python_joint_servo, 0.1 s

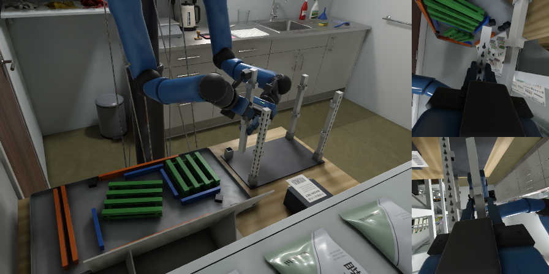R joints 2 16 98 55 -107 107, 517 -56 284, -2 79 -62, -100 -2 0, 32. L joints -8 13 84 59 -85 100, 517 -38 209, 2 -87 -50, 100 3 0, 19. Torso joints 845. Base. Camera 977 -754 730, -56 62 -56, 72 69 5
right.servo_j([0.036, 0.274, 1.703, 0.962, -1.860, 1.864])
right.gripper.move(0.032)
left.servo_j([-0.138, 0.221, 1.458, 1.033, -1.482, 1.747])
left.gripper.move(0.019)
torso.move(0.845)
base.move(0.000, 0.000, 0.000)

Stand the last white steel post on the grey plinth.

right.servo_j([0.037, 0.274, 1.704, 0.962, -1.861, 1.864])
left.servo_j([-0.137, 0.221, 1.459, 1.034, -1.483, 1.747])
left.gripper.move(0.000)
